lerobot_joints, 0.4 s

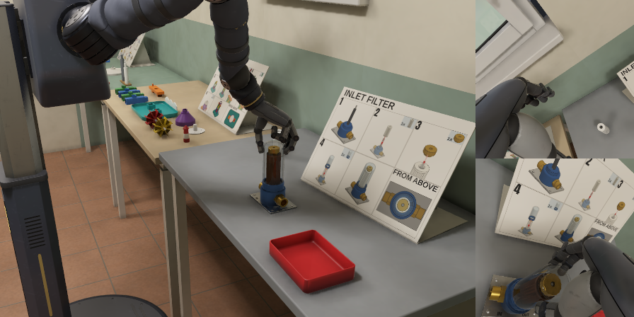R joints -49 128 14 125 37 -49 118, 467 -341 157, -1 0 -100, 92 -40 -1, 48, tips 17 14 125, 24 78 125, 4 76 125, -10 41 57, -22 41 52. L joints 126 -5 -81 54 -96 97 -121, 553 -93 596, 0 0 -100, -100 0 0, 96, tips 15 12 123, 21 -106 124, 4 -106 125, -13 -107 122, -28 -104 102. Torso joints 779. Camera -172 -1296 595, 45 81 -38, 87 -49 -1
{"right_j1.pos": -49.3, "right_j2.pos": 128.2, "right_j3.pos": 13.8, "right_j4.pos": 125.5, "right_j5.pos": 37.1, "right_j6.pos": -49.5, "right_j7.pos": 117.8, "right_grip.pos": 50, "right_thumb_x.pos": 17.5, "right_thumb_y.pos": 14.2, "right_thumb_z.pos": 124.5, "right_index_x.pos": 23.9, "right_index_y.pos": 77.7, "right_index_z.pos": 125.1, "right_middle_x.pos": 3.7, "right_middle_y.pos": 76.1, "right_middle_z.pos": 125.1, "right_ring_x.pos": -9.5, "right_ring_y.pos": 41.0, "right_ring_z.pos": 57.2, "right_little_x.pos": -21.7, "right_little_y.pos": 41.2, "right_little_z.pos": 51.9, "left_j1.pos": 126.3, "left_j2.pos": -5.1, "left_j3.pos": -80.7, "left_j4.pos": 54.5, "left_j5.pos": -96.0, "left_j6.pos": 97.1, "left_j7.pos": -120.8, "left_grip.pos": 100, "left_thumb_x.pos": 15.0, "left_thumb_y.pos": 12.0, "left_thumb_z.pos": 123.1, "left_index_x.pos": 21.1, "left_index_y.pos": -105.7, "left_index_z.pos": 124.2, "left_middle_x.pos": 4.0, "left_middle_y.pos": -106.2, "left_middle_z.pos": 125.3, "left_ring_x.pos": -12.6, "left_ring_y.pos": -106.9, "left_ring_z.pos": 121.5, "left_little_x.pos": -28.2, "left_little_y.pos": -104.4, "left_little_z.pos": 102.2, "t1.pos": 779.1}

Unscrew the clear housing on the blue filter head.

{"right_j1.pos": -40.9, "right_j2.pos": 126.9, "right_j3.pos": -1.7, "right_j4.pos": 113.7, "right_j5.pos": 16.7, "right_j6.pos": 1.9, "right_j7.pos": 84.8, "right_grip.pos": 36, "right_thumb_x.pos": 14.9, "right_thumb_y.pos": 28.9, "right_thumb_z.pos": 122.4, "right_index_x.pos": 22.8, "right_index_y.pos": 73.6, "right_index_z.pos": 125.2, "right_middle_x.pos": 6.5, "right_middle_y.pos": 72.4, "right_middle_z.pos": 124.1, "right_ring_x.pos": -9.5, "right_ring_y.pos": 40.7, "right_ring_z.pos": 65.2, "right_little_x.pos": -20.9, "right_little_y.pos": 39.1, "right_little_z.pos": 58.8, "left_j1.pos": 126.3, "left_j2.pos": -5.2, "left_j3.pos": -80.7, "left_j4.pos": 54.1, "left_j5.pos": -96.0, "left_j6.pos": 97.2, "left_j7.pos": -121.1, "left_grip.pos": 100, "left_thumb_x.pos": 15.0, "left_thumb_y.pos": 12.0, "left_thumb_z.pos": 123.1, "left_index_x.pos": 21.1, "left_index_y.pos": -105.7, "left_index_z.pos": 124.2, "left_middle_x.pos": 4.0, "left_middle_y.pos": -106.2, "left_middle_z.pos": 125.3, "left_ring_x.pos": -12.6, "left_ring_y.pos": -106.9, "left_ring_z.pos": 121.5, "left_little_x.pos": -28.2, "left_little_y.pos": -104.4, "left_little_z.pos": 102.2, "t1.pos": 778.4}
